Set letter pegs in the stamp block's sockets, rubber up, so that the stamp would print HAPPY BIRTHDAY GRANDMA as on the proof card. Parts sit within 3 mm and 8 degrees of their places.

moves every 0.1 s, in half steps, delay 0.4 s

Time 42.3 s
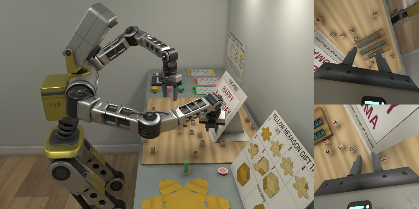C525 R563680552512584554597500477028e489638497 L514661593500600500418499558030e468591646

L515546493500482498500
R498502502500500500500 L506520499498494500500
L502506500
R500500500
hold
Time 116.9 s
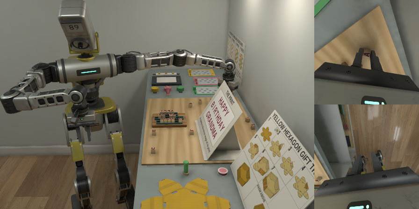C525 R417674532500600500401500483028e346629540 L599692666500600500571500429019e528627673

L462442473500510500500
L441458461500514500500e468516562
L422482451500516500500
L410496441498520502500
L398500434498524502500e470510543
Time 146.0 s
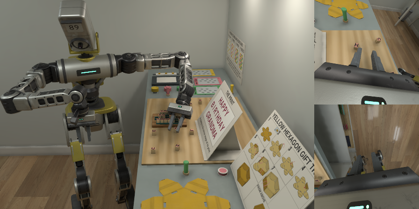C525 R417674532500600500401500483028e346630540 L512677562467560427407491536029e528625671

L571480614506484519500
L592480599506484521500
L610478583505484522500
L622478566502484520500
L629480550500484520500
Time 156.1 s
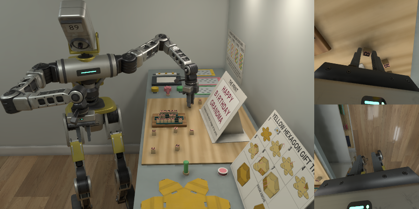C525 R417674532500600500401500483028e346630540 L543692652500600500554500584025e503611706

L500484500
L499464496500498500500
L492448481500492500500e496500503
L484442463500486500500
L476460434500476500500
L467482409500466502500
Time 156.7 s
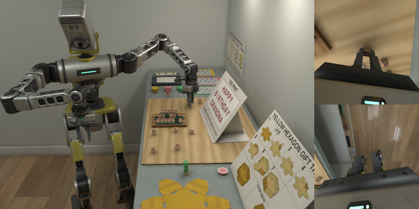C525 R417674532500600500401500483028e346630540 L543689651500600500553500585019e502611707

L460496398500460502500
L460500396500460500500
L460502398500460500500
L464502405498462500500
L473502428498472500500
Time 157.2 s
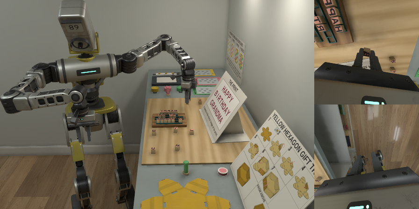C525 R417674532500600500401500483028e346629540 L535680632500600500531500595019e511612699

L482502455500482500500
L493504477500490500500
L498506492
L500504500
hold
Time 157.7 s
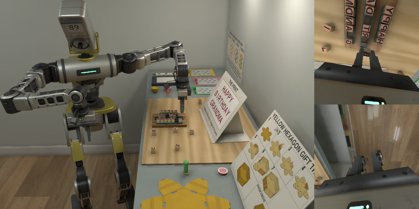C525 R417674532500600500401500483028e346629540 L527680611500600500503500600019e524618682

hold
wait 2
L500516502500496500500
L500532502
L500530500500500500500
L500520500500506498500
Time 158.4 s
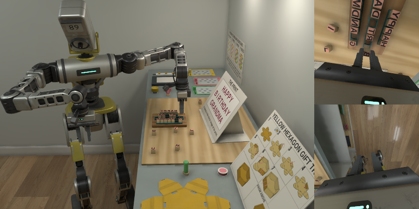C525 R417674532500600500401500483028e346629540 L527681610500600500501500600019e524619681

L500514500
L500512500500498500500
L500508500
hold
hold
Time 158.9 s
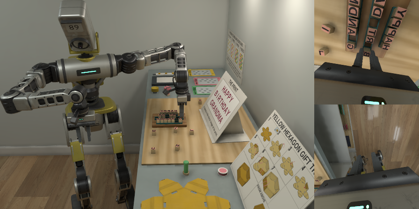C525 R417674532500600500401500483028e346629540 L527687610500600500502500600019e524619681

L500500500500500500510
L500500500500500500509
hold
hold
L500492500
L500476498500498500500
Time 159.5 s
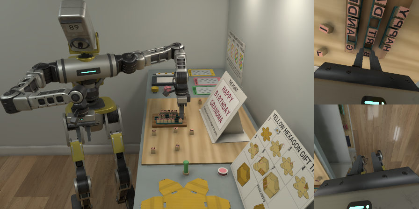C525 R417674532500600500401500483028e346630540 L527688610500600500500500600029e524619680

L492466483500486500500
L483470457500466500500
L470478425500444500500
L460484398500422500500
L453488383500410500500
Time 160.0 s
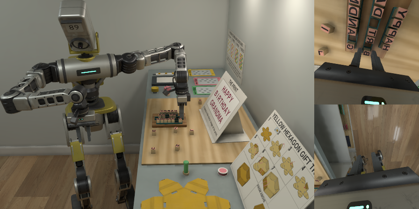C525 R417674532500600500401500483028e346629540 L527685609500600500498500600028e525619680

L450488378498406500500e515540366
L450488378498406500500
L452486379500404498500
L450488380500404500500
L450488380498406500500
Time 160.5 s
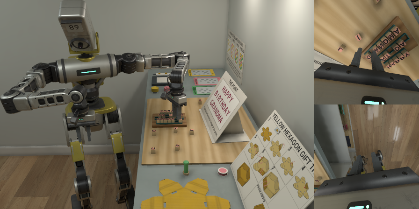C525 R417674532500600500401500483028e346630540 L517680585500600501439499579028e531631652

L451488382498408500500
L451490384500408498500
L459490400500422498500
L471494430498446498500
L486496462498468500500
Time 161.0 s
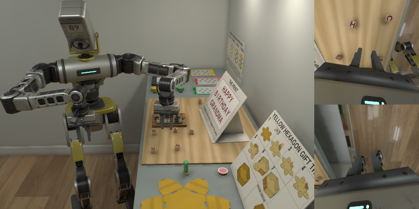C525 R417674532500600500401500483028e346630540 L504676552500600500400500503028e524635616

L497500484498486500500
hold
L500500500
hold
B500500502
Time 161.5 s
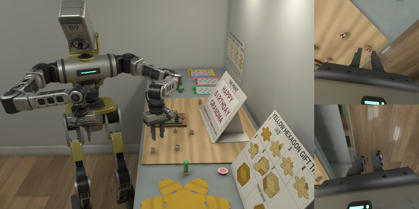C525 R417674532500600500401500483028e346630540 L495674533500600501413500451028e513634601

B500500509
B500500519
L502500502 B500500530
B499500540
R502500502 B499500549
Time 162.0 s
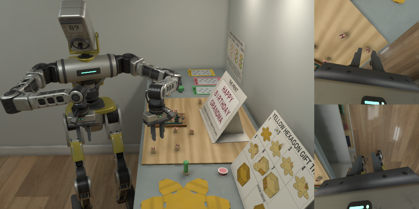C525 R418674532500600500402500482028e347630539 L496674534500600500413500450028e514634602

L500500502 B500500556
R502500500 B500500563
B499500569
L500500502 B499500574
B499500577
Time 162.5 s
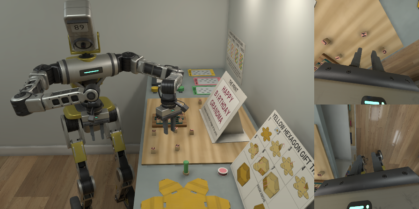C525 R435674536500600500406500467028e364630532 L513674551500600500422500437028e519634621

B499500580
B499500580
L500500502 B500500580
B500500578
B499500574
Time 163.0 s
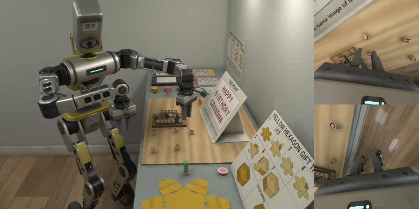C525 R464674551500600500419500442028e396630527 L534674586500600500443500418028e521634656

B499500569
B499500564
R500500500 L502500498 B500500557
B500500549
B500500540
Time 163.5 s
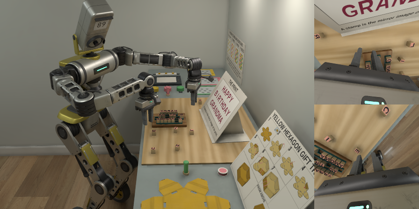C525 R487674573500600500439500421028e429630531 L545674627500600500468500405028e512634690

R500500498 L500500498 B499500531
B499500521
B500500510
R500500498 L499500496
hold
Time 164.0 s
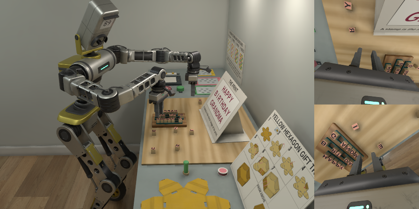C525 R498674589500600500453500412028e449630538 L545675653500600500485500401028e502634708

hold
hold
hold
R502502500 L502500502
R515506493500496500500 L515504505500500498500
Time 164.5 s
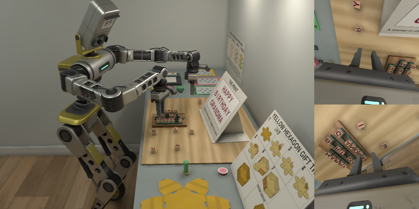C525 R499674591500600500455500411028e450630539 L545675655500600500487500401028e501634710

R535516482500492500500 L535510511
R561528469500488500500 L561518520499500496500
R577538459500486500500 L585522527498498492500
R568540463500486500500 L597526533498498490500
R546538476500490500500 L594526531500498490500
R524526487 L572526524
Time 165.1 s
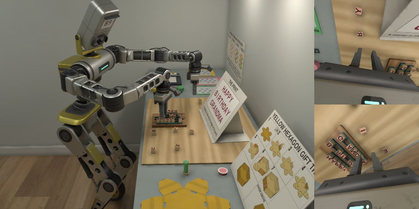C525 R507678587500600500460500408028e452631541 L553677657502600500487500401028e502634708

R507512496 L546526515501500494500
R500504500 L522522508
L509512504500500498500
L502504502
hold
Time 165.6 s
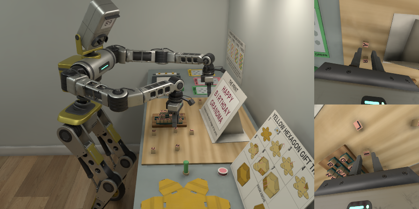C525 R517686581500600500467500406028e455633545 L573684664508600499489500401028e503632694

hold
hold
hold
L500516500
L500530500500498500500
L500534500
